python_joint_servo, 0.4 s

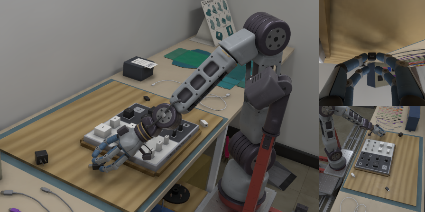R joints -48 2 137 -130 12 48, 694 361 64, 61 45 -65, -59 81 0, 17, tips 18 -16 146, 18 17 147, -18 14 146, -18 -13 146. Torso joints 243. Base. Camera 108 1214 789, 39 -81 -45, -87 -48 11
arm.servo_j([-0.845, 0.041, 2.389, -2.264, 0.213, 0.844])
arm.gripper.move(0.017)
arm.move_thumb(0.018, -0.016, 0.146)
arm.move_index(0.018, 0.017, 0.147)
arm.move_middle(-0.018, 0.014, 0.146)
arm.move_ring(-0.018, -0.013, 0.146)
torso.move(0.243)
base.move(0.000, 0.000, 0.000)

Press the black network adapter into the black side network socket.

arm.servo_j([-0.883, -0.024, 2.336, -1.438, 0.277, 0.126])
arm.gripper.move(0.001)
arm.move_thumb(0.018, -0.012, 0.145)
arm.move_index(0.018, 0.014, 0.146)
arm.move_middle(-0.018, 0.011, 0.146)
arm.move_ring(-0.018, -0.010, 0.145)
